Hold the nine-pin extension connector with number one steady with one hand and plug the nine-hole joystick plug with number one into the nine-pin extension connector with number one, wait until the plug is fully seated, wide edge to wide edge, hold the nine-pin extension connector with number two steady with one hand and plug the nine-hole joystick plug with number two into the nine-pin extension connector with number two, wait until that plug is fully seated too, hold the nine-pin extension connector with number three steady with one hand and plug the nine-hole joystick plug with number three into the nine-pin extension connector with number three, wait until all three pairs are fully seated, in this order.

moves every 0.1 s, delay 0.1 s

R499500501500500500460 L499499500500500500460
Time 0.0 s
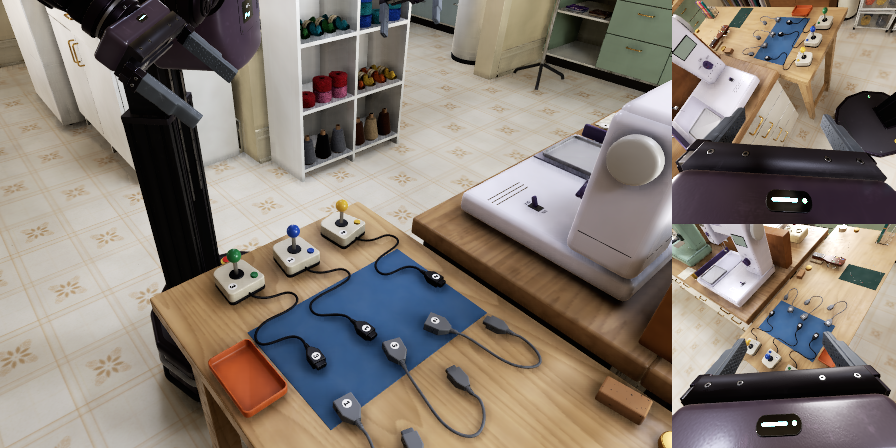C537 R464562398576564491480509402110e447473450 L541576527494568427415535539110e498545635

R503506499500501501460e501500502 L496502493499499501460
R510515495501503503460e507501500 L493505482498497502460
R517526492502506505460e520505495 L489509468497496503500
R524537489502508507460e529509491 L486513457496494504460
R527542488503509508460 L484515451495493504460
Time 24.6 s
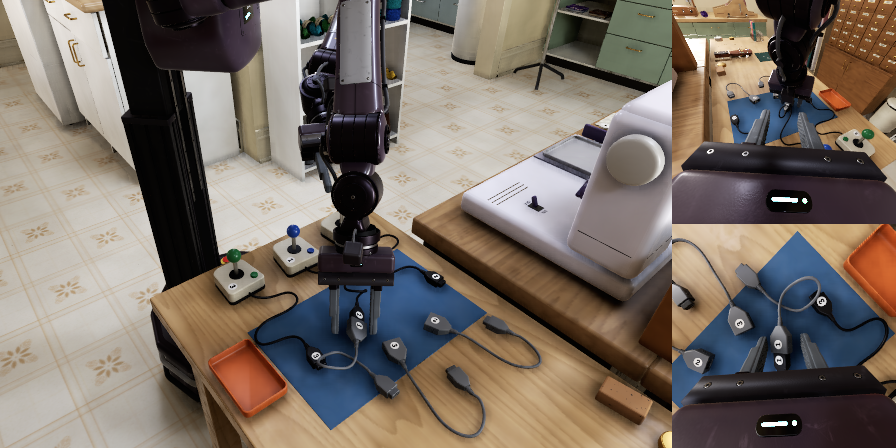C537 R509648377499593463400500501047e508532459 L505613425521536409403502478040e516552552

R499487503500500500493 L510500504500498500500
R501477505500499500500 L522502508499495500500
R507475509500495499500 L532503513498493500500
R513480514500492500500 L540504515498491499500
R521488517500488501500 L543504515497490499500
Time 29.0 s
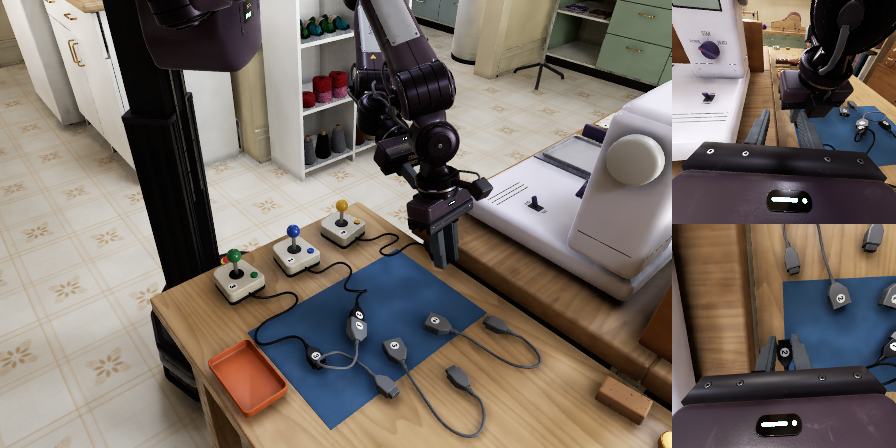C537 R550638409518597481424501435020e507527477 L548618430549529417414501449040e516560555

R507475526510511507500e495481486
R502477525508509506500e496488493 L498499501499500500500
R497483523505505504500e498496504
R493490519503502502500e499499510
R494495511e499498505
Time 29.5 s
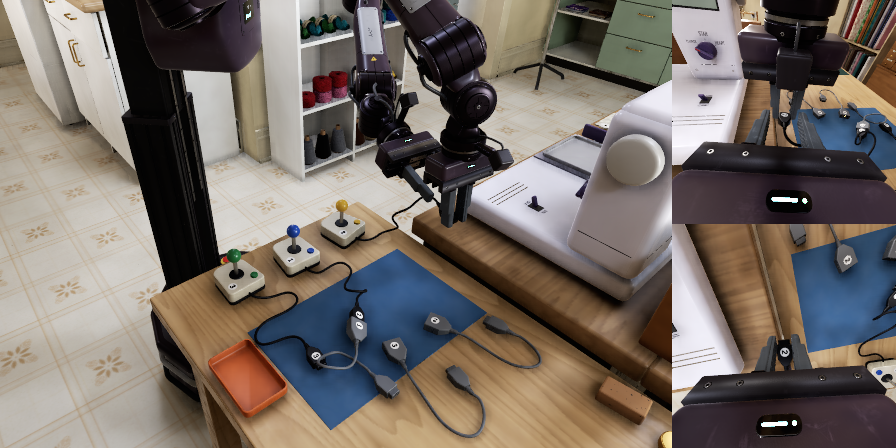C537 R552626422504600495414500449020e505518475 L548619429549528417414500449040e515561554

Re501502499
L499499501
hold
hold
L499503501
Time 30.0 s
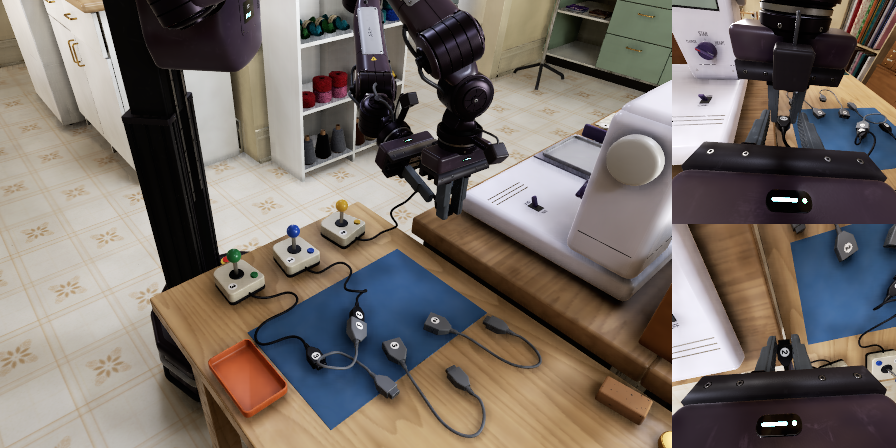C537 R551626424503600496414500449020e504518477 L548619429549528417414500449040e515561554

L500508500501500499500e496511497
L500512499e495517496
R499499501 L500512498e494515495
L501508498e495510494
L500504499
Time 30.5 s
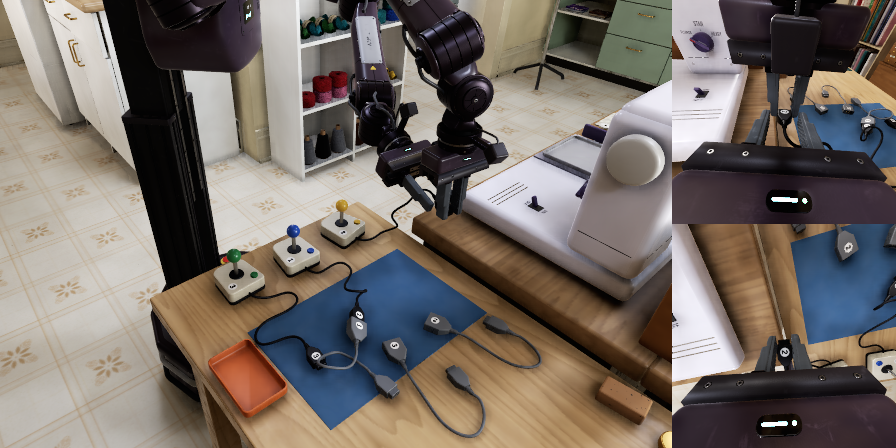C537 R551626424503600496414500449020e504518477 L549624428549529418414501449040e514566553

L499501500
hold
hold
L499499501500500500460
hold
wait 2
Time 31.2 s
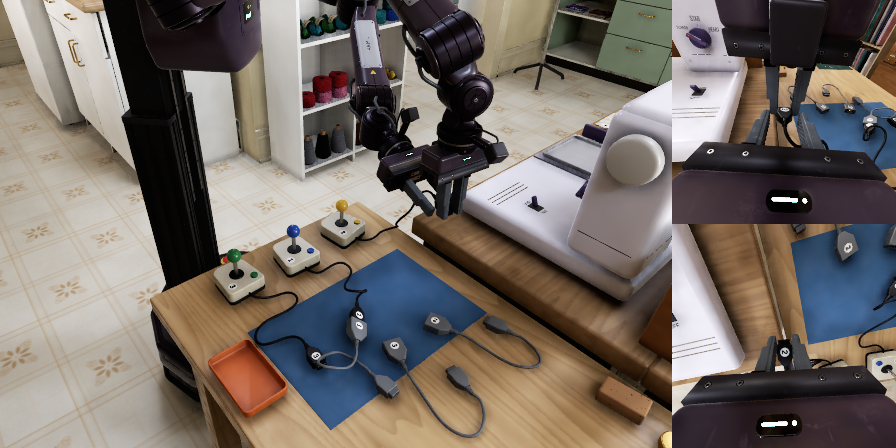C537 R551625424503600496414500449020e504518477 L549625427549529418414501450040e513567552

hold
hold
hold
hold
R499499501500500500519
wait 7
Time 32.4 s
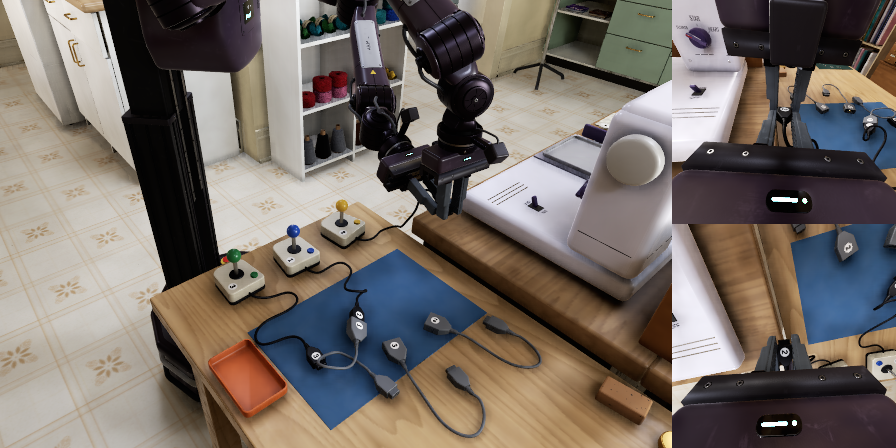C537 R551625424503600496414501449020e504518477 L549625427549529418414501450021e513567552

hold
hold
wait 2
R504498491499500500507
R509498479499499499500
R505502470498495497500
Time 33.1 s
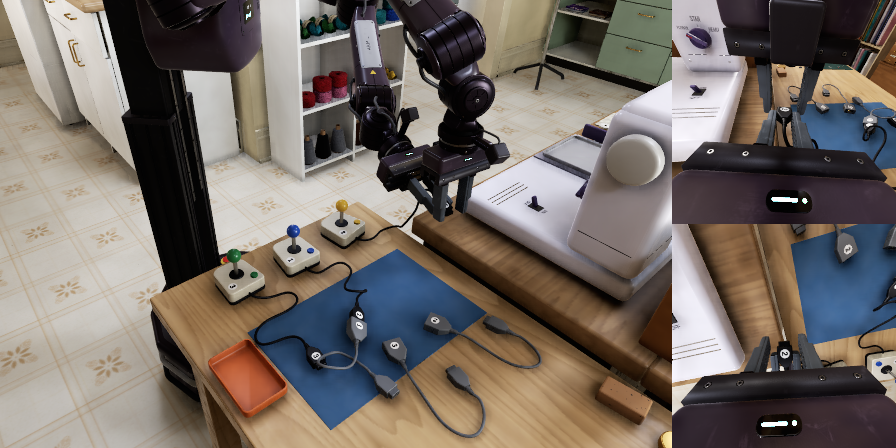C537 R552625422503600495414500449039e505518475 L549625427549529418414501449021e513567552

R497507465496491496500
R490510465494487494500
R485512466492485493500 L499498502
R483513467492485493500
R483513467493485493500e503513486 L500499502499500501500
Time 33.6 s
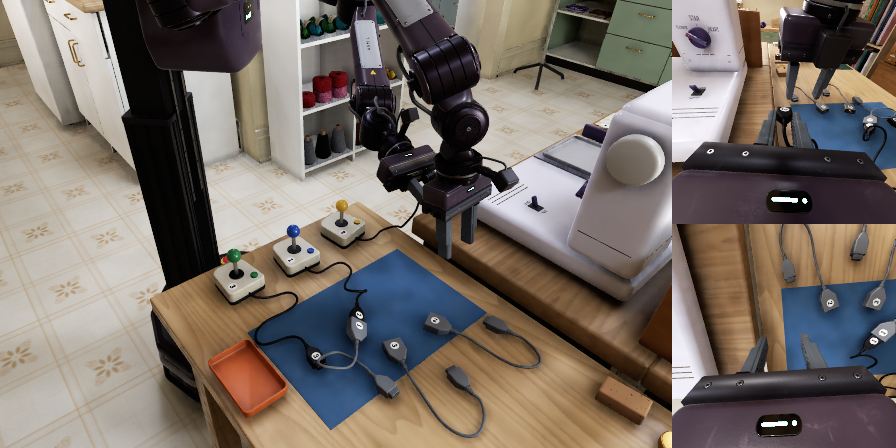C537 R550630403513598489425502434046e507525469 L549625427549529418414501449021e513567552

R483514466492485493500
R484514467492485493500 L499499501
R486510474494488494500
R489507482496491495500
R494503491
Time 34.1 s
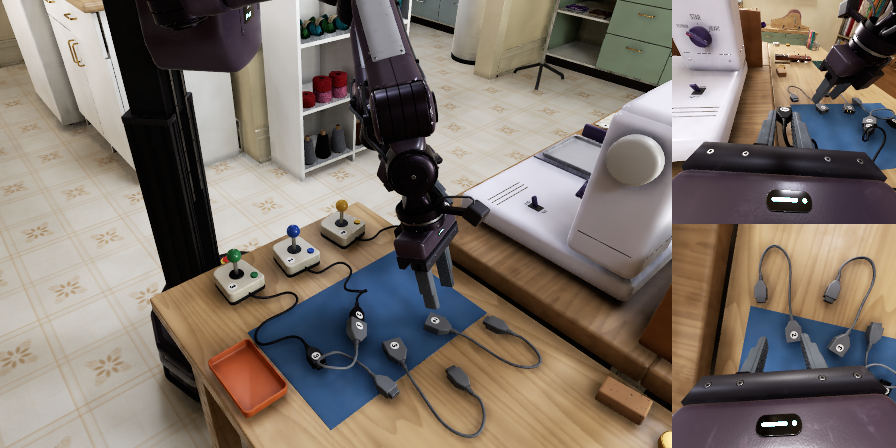C537 R542638385529594482447501416046e509533460 L549625427548529417414500449021e513567553

R498500498499499499500
hold
hold
R500507501
R501515500
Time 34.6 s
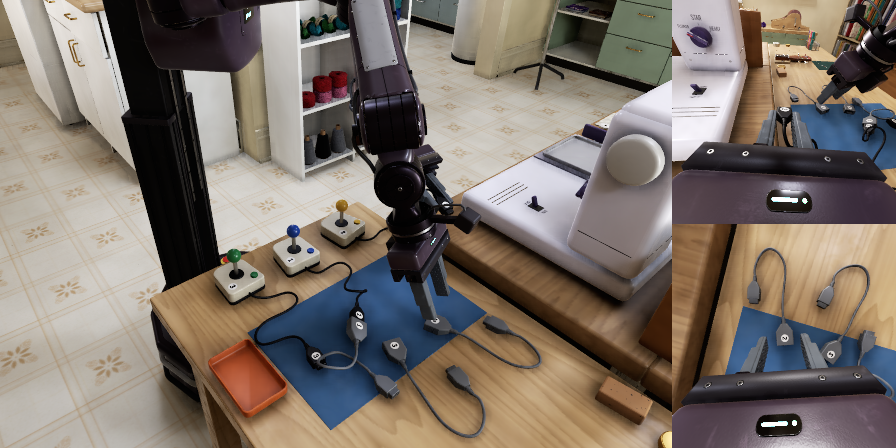C537 R541639382533593481450500413046e509534458 L549625427548529417414500449021e513567553

R502518499
R501517499
R500513501
R500507502
R499502501
